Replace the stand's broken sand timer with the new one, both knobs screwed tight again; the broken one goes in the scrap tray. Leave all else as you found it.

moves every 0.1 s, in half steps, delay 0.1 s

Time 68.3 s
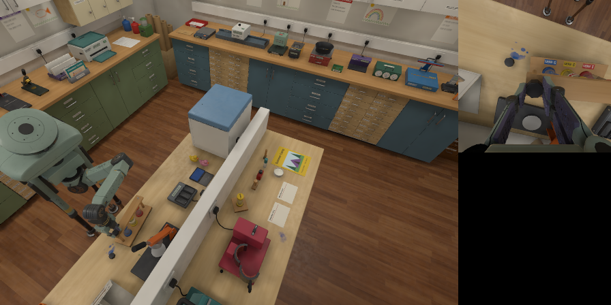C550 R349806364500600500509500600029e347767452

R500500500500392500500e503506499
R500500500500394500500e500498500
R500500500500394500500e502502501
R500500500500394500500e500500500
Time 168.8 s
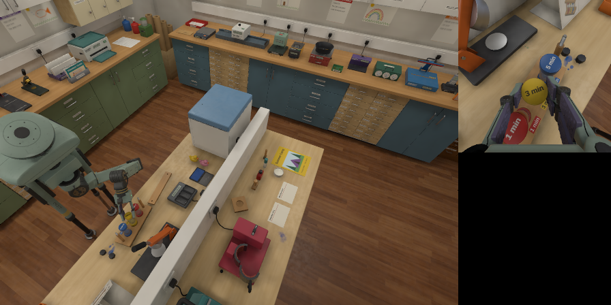C550 R357815391513581443402500478042e337827491

hold
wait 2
R500498500
R502496501
hold
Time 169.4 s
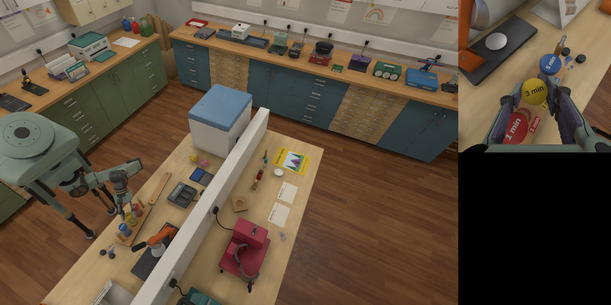C550 R357815391513581443402500478042e337827491

R501496498
hold
R500498500
hold
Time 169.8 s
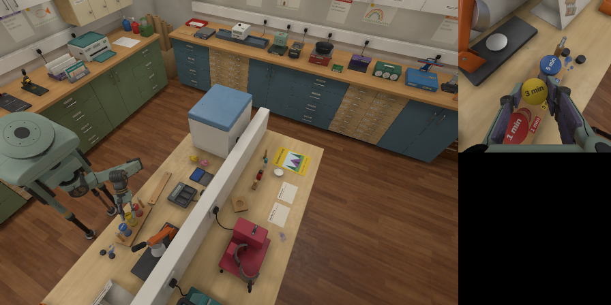C550 R357814391513581443402500478042e337826491

hold
R500502500
R500504500
R500508500
R500510500
R500510500
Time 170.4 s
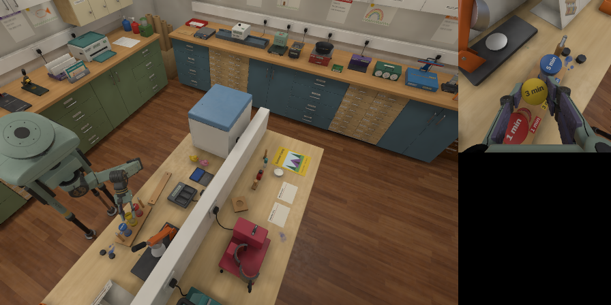C550 R357815391513581443402500478042e337827491

R500510500
R500510500
R500510500
R500510500
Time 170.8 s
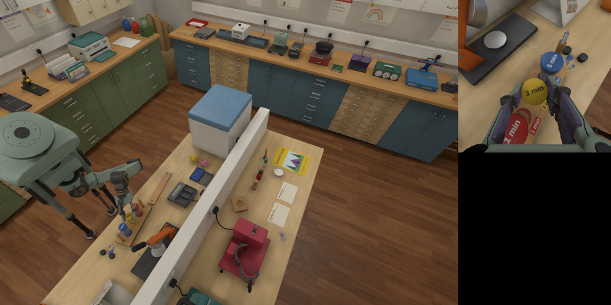C550 R358817391513581443402500478042e336829491

R500500500
hold
hold
hold
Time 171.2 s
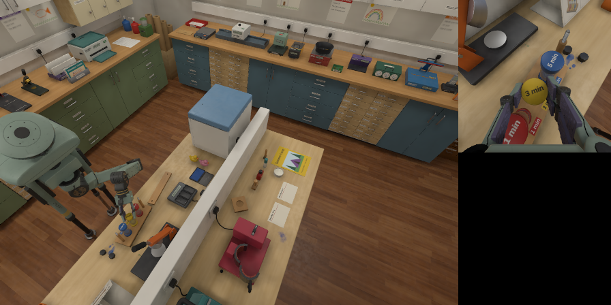C550 R358818391513581443402500478042e336829491

hold
hold
R500500500500500500513
hold
hold
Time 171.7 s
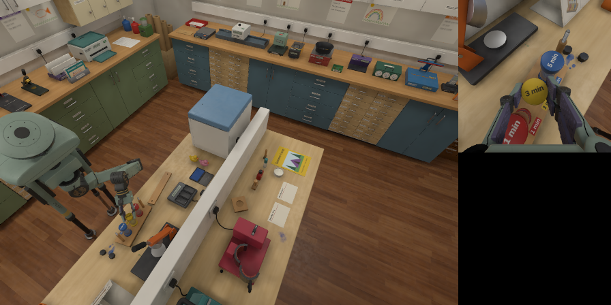C550 R358818391513581443402500478044e336829491

hold
hold
hold
R500492500
R499482502
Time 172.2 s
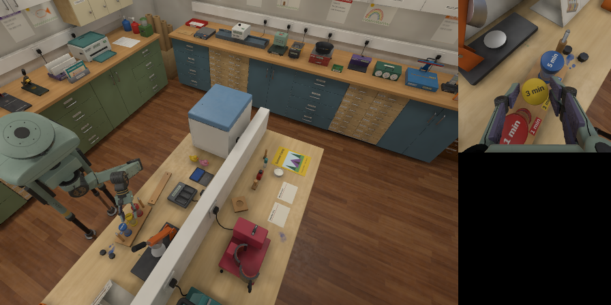C550 R358818391513581443402500478055e336829491

R502466507504502501500
R507452517508506501511
R517448542516514502500e496416522
R527458565522520504500
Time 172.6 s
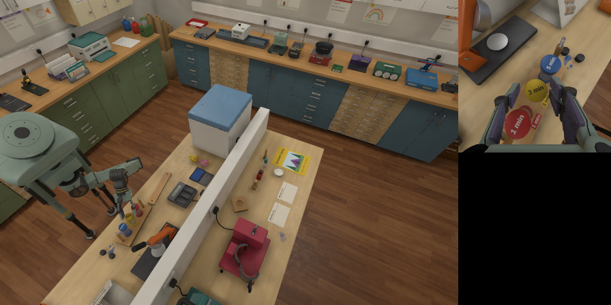C550 R358811393512583445402500480055e338822491

R536472588526522503500
R540490595528524504500e440382561
R542502600529524502500e419360571
R540506606530522498500e429382544
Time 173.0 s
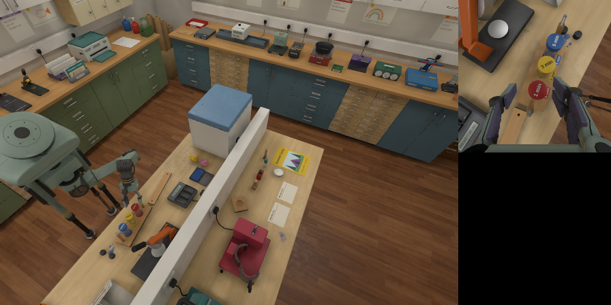C550 R365805409501591460400500496066e332803499

R542516602530524498500e448414521
R543522603531524496500e455428511
R543528603530524494500e466450507
R540536600530522494500e478478507
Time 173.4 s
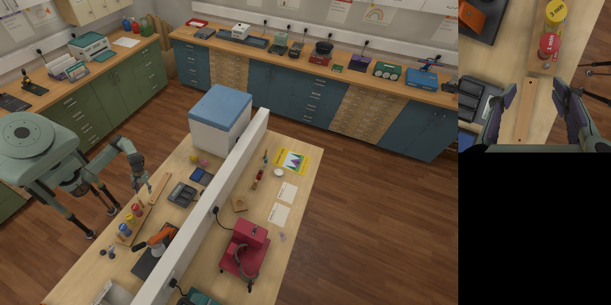C550 R374808431497598480401500514066e320783505

R538552588525518494500e487506512
R533566578519516494500e488518517
R525578560512510496500e481508518
R518582543e481508517
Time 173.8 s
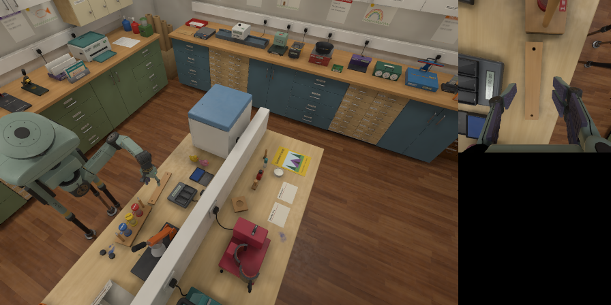C550 R382818450499600497404500528066e316782508

R510566525
R505544510
R501522503
hold
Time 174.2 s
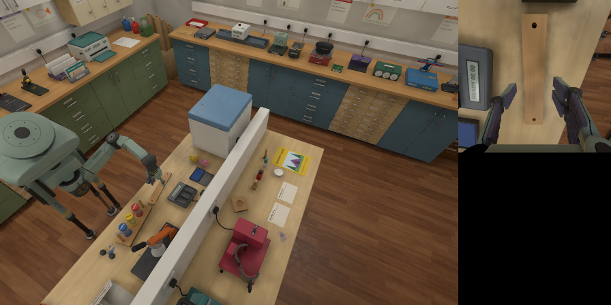C550 R384831456500600500404500529066e314785511

R500500500
hold
R500500500500500500496
R500504500
R500512500
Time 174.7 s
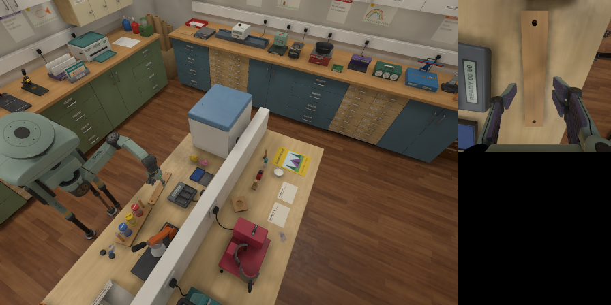C550 R384832457500600500404500529064e313785511

R500522500
R500530500
R500532500
R500528500
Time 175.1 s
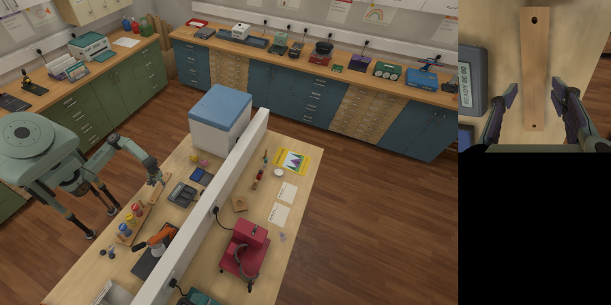C550 R384837456500600500404500529062e314787511

R500520500
R499512502
R499506502
R500502500
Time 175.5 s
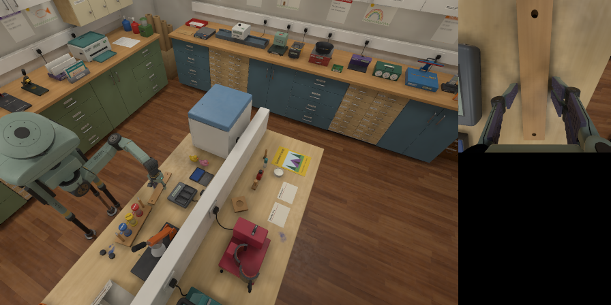C550 R384841457500600500404500529062e314789512

hold
R500500500500500500472
hold
hold
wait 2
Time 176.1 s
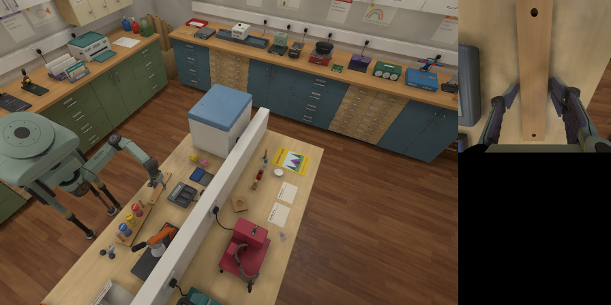C550 R384841457500600500404500529062e314790512

hold
hold
hold
hold
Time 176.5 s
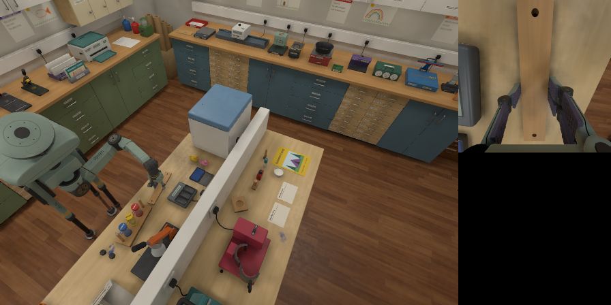C550 R384841457500600500404500529048e314790512

hold
hold
hold
hold
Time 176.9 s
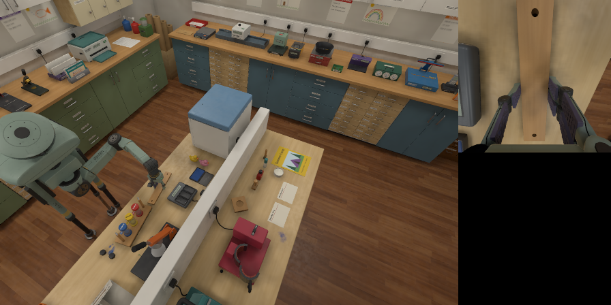C550 R384841457500600500404500529047e313790512

hold
R500490500
R501478498
R499452497
R499428497
R498408495
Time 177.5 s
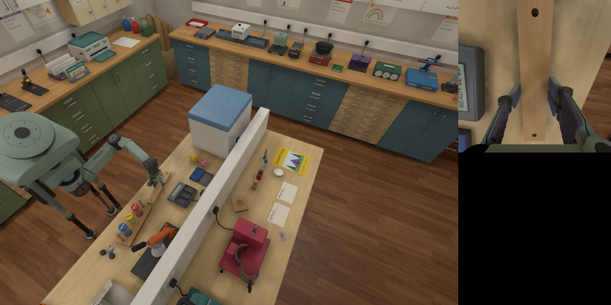C550 R384837456500600500404500529047e313787512

R497398490
R493394483
R491396473
R483408458e517464470
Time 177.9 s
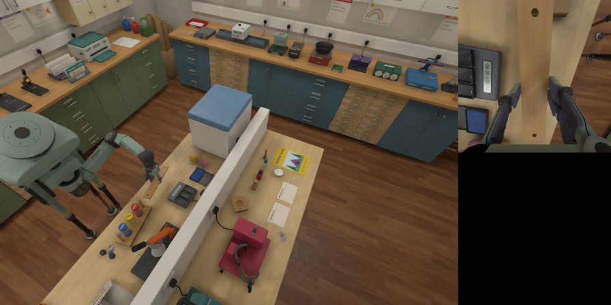C550 R383816454500600500404500529047e314777508

R476422444e526480469
R470446425e531488469
R464468412e533492467
R460486405e532490465
